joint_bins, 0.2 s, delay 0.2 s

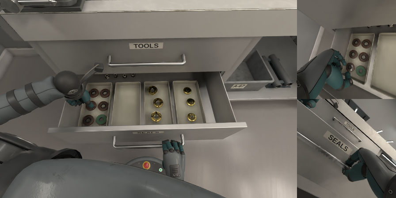R joints -39 20 -40 100 37 40 -41, 239 -15 97, 72 26 -64, 60 23 77, 0, tips 15 41 123, 20 51 124, 7 46 123, -12 49 121, -28 57 109. L joints -11 69 -11 129 39 -92 103, 296 325 157, -14 -22 -96, -43 -86 26, 11, tips 18 -28 106, 18 -65 108, 6 -43 74, -10 -40 66, -21 -39 60. Torso joints 562. Camera 114 19 685, 46 13 -88, 27 -96 0

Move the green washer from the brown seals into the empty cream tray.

128 128 128 128 128 128 128 0 128 128 128 128 128 128 128 128 128 128 128 128 128 128 128 135 111 111 103 108 133 122 30 128 128 128 128 128 128 128 128 128 128 128 128 128 128 128 128
